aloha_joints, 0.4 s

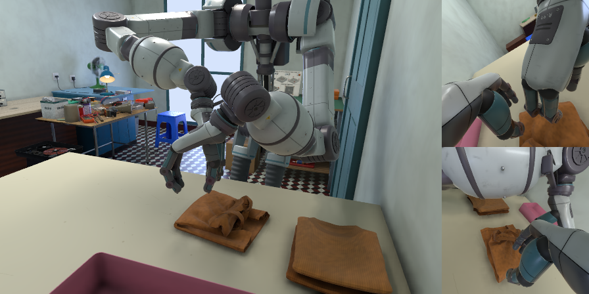R joints 94 27 -110 113 40 -51 65, 565 114 932, 0 0 -100, 74 67 0, 50, tips 21 24 153, 30 94 155, 6 94 155. L joints 38 15 -10 95 50 -95 -45, 682 133 937, 0 0 -100, -38 92 0, 50, tips 21 -23 153, 30 -93 155, 5 -94 154. Torso joints 552. Base. Camera 1207 520 1245, -82 -49 -31, -52 85 3
[0.670, 0.258, -0.181, 1.666, 0.873, -1.663, -0.789, 0.42, 0.021, -0.023, 0.153, 0.030, -0.093, 0.155, 0.005, -0.094, 0.154, 1.646, 0.463, -1.916, 1.970, 0.702, -0.884, 1.139, 0.42, 0.021, 0.024, 0.153, 0.030, 0.094, 0.155, 0.006, 0.094, 0.155, 0.552, 0.000, 0.000, 0.000]

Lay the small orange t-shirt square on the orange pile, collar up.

[0.659, 0.262, -0.195, 1.616, 0.889, -1.630, -0.859, 0.40, 0.022, -0.024, 0.153, 0.030, -0.092, 0.154, 0.005, -0.092, 0.154, 1.651, 0.452, -1.974, 1.908, 0.759, -0.715, 0.946, 0.39, 0.022, 0.024, 0.153, 0.030, 0.092, 0.155, 0.006, 0.093, 0.154, 0.552, 0.000, 0.000, 0.000]
